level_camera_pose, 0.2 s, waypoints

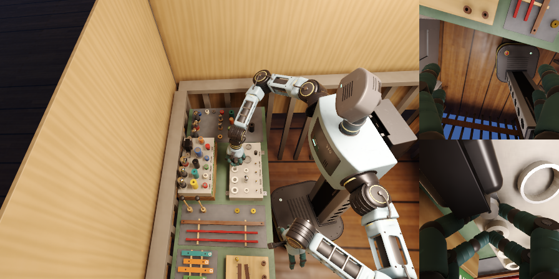R -20 1282 626, -9 98 -19, 92 0 -40, 16, tips 18 -16 129, 19 16 130, -19 5 126, -19 -5 126. L 168 1057 166, 0 100 0, -19 0 98, 112, tips 19 66 131, 19 -66 131, -19 -66 131, -19 66 131. Base. Camera 2176, -10 85 51, 99 12 0
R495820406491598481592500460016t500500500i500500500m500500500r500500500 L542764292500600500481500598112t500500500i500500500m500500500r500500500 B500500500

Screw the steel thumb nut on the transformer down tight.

R495820406492598480593500464007t500499500i500501500m500501500r500499500 B500500499
